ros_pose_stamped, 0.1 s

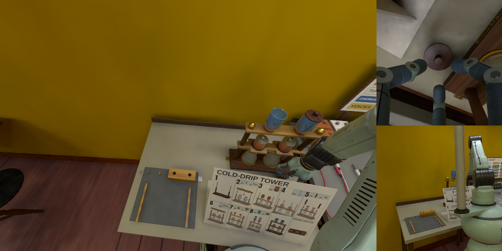R 342 -212 811, 0 0 -100, 100 0 0, 38, tips 0 -27 147, 23 14 146, -23 14 146. Base. Head 6 52. Camera 48 217 1516, 61 6 -79, 10 -99 0
pose: {position: {x: 0.3419, y: -0.2118, z: 0.8115}, orientation: {x: -0.706, y: -0.709, z: -0.002, w: 0.000}}
gripper: {position: 0.0381}
thumb: {thumb_x: 0.0000, thumb_y: -0.0272, thumb_z: 0.1468}
index: {index_x: 0.0234, index_y: 0.0137, index_z: 0.1464}
middle: {middle_x: -0.0232, middle_y: 0.0135, middle_z: 0.1463}
base: {forward: 0.0000, left: 0.0000, turn_left: 0.000}
head: {pan: 0.104, tilt: 0.908}

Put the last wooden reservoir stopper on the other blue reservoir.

pose: {position: {x: 0.3417, y: -0.2129, z: 0.8091}, orientation: {x: -0.706, y: -0.708, z: -0.002, w: -0.002}}
gripper: {position: 0.0386}
thumb: {thumb_x: 0.0000, thumb_y: -0.0276, thumb_z: 0.1465}
index: {index_x: 0.0240, index_y: 0.0138, index_z: 0.1464}
middle: {middle_x: -0.0235, middle_y: 0.0137, middle_z: 0.1464}
